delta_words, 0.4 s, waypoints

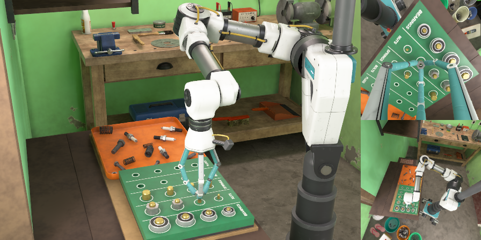R 49 747 1153, 0 100 1, -84 0 -54, 17, tips 0 -16 199, 13 8 199, -12 7 199. Base. Camera 825, 0 41 91, 100 1 0

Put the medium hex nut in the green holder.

R down 17 close 15t500509498i486493494m512494495
